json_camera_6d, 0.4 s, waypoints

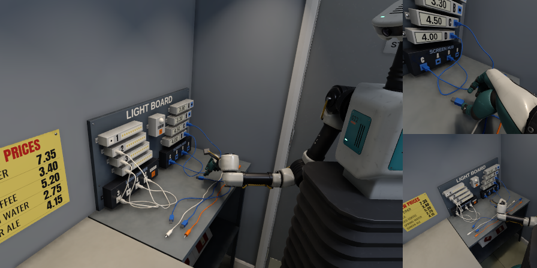R 24 179 1272, -51 65 57, 18 -56 81, 14, tips 15 26 124, 15 67 125, 7 43 74, -10 40 66, -22 39 59. Base. Camera 701, 6 -92 -38
{"arm": {"position": [0.024, 0.179, 1.272], "rotation": [-0.843, -0.512, -0.165, 0.182, -0.560, 0.808], "gripper": 0.014, "thumb": [0.015, 0.026, 0.124], "index": [0.015, 0.067, 0.125], "middle": [0.007, 0.043, 0.074], "ring": [-0.010, 0.040, 0.066], "little": [-0.022, 0.039, 0.059]}, "base": [0.000, 0.000, 0.000]}

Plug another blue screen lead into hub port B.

{"arm": {"position": [0.035, 0.199, 1.269], "rotation": [-0.624, -0.753, 0.209, 0.587, -0.275, 0.762], "gripper": 0.014, "thumb": [0.014, 0.026, 0.124], "index": [0.015, 0.068, 0.125], "middle": [0.007, 0.043, 0.074], "ring": [-0.010, 0.040, 0.066], "little": [-0.022, 0.039, 0.060]}, "base": [0.000, 0.000, 0.000]}
